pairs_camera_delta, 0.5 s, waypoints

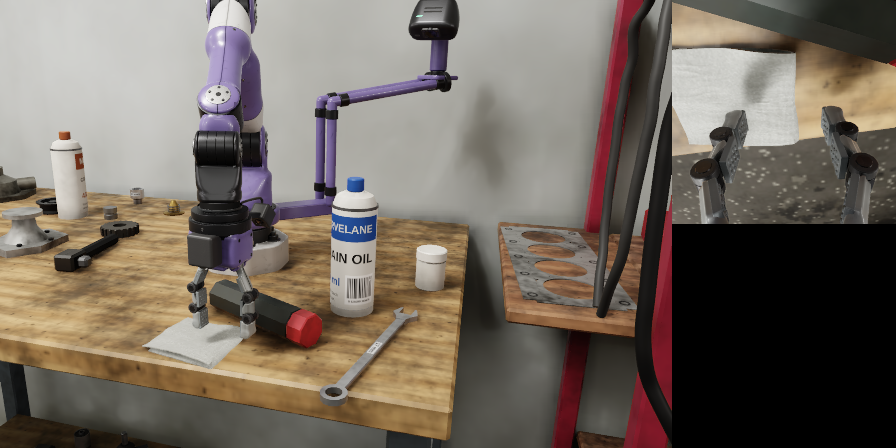R -134 118 652, -3 96 27, 93 12 -34, 53. Camera 1327, 2 -96 -27

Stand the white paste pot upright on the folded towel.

position x=+62 y=-151 z=+2 rotation rx=-0.1 ry=+0.2 rz=-0.3 grip=+5
